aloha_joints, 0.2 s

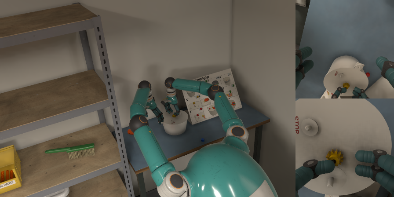R joints 136 65 -98 63 111 -92 28, 640 -291 118, 0 1 -100, 100 -6 0, 28, tips 0 -22 127, 12 23 131, -12 22 130. L joints 154 27 -102 48 -47 88 58, 580 -79 217, 3 -17 -99, 99 14 0, 100, tips 0 59 145, 12 -58 147, -12 -58 147. Torso joints 321. Base. Camera -607 812 1170, 71 -52 -48, -64 -76 -11
[2.684, 0.467, -1.775, 0.835, -0.812, 1.539, 1.020, 0.79, 0.000, 0.059, 0.145, 0.012, -0.058, 0.147, -0.012, -0.058, 0.147, 2.368, 1.133, -1.703, 1.091, 1.943, -1.609, 0.487, 0.22, 0.000, -0.022, 0.127, 0.012, 0.023, 0.131, -0.012, 0.022, 0.130, 0.321, 0.000, 0.000, 0.000]

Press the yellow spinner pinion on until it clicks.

[2.681, 0.459, -1.776, 0.818, -0.812, 1.545, 1.013, 0.79, 0.000, 0.059, 0.145, 0.012, -0.058, 0.147, -0.012, -0.058, 0.147, 2.345, 1.134, -1.705, 1.103, 1.935, -1.582, 0.491, 0.23, 0.000, -0.024, 0.130, 0.012, 0.023, 0.131, -0.012, 0.021, 0.130, 0.320, 0.000, 0.000, 0.000]
